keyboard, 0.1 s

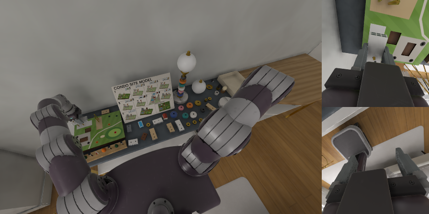R 299 731 246, 1 100 0, 100 -1 9, 94. L -565 773 407, 1 100 0, 35 0 -94, 35. Base. Camera 870, 0 83 55, 100 0 0

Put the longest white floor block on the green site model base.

L> f11 x35
